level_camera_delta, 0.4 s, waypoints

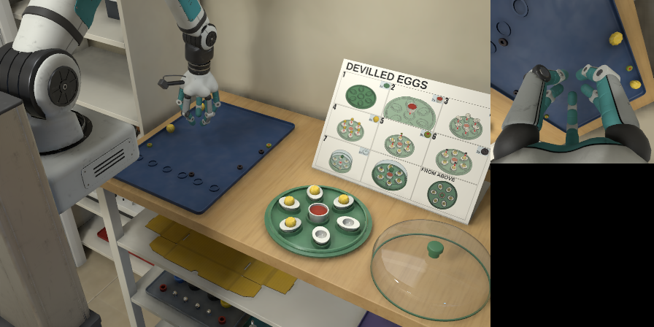R -163 770 1302, -11 99 4, 58 3 82, 31, tips 0 -24 147, 23 -8 146, 14 19 147, -14 19 147, -23 -8 147. Base. Camera 867, -2 58 81, 100 4 0

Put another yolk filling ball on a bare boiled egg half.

R426504560500505503500i500500500m500500500r500500500l500500500 B500500500
